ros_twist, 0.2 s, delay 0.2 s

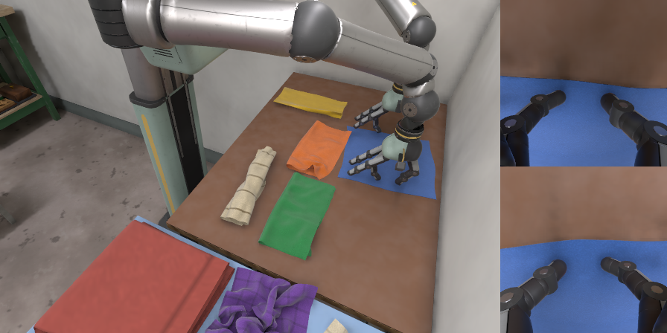R 644 6 825, 2 -1 -100, -99 -13 -1, 36, tips 0 -28 145, 23 102 129, 0 26 146, -23 103 129. L 609 230 826, 2 0 -100, 99 13 2, 37, tips 0 28 145, 23 -103 129, 0 -27 147, -23 -103 129. Base. Camera 565 -669 1429, -33 63 -70, 89 45 -2

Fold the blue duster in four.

right_twist: {linear: {x: -0.002, y: -0.022, z: -0.002}, angular: {x: 0.00, y: 0.00, z: 0.00}}
right_gripper: {position: 0.036}
right_thumb: {thumb_x: 0.000, thumb_y: 0.000, thumb_z: 0.000}
right_index: {index_x: 0.000, index_y: 0.000, index_z: 0.000}
right_middle: {middle_x: 0.000, middle_y: 0.000, middle_z: 0.000}
right_ring: {ring_x: 0.000, ring_y: 0.000, ring_z: 0.000}
left_twist: {linear: {x: 0.002, y: -0.002, z: -0.006}, angular: {x: 0.00, y: 0.00, z: 0.00}}
left_gripper: {position: 0.037}
left_thumb: {thumb_x: 0.000, thumb_y: 0.000, thumb_z: 0.000}
left_index: {index_x: 0.000, index_y: 0.000, index_z: 0.000}
left_middle: {middle_x: 0.000, middle_y: 0.000, middle_z: 0.000}
left_ring: {ring_x: 0.000, ring_y: 0.000, ring_z: 0.000}
cmd_vel: {linear: {x: 0.000, y: 0.000}, angular: {z: 0.00}}
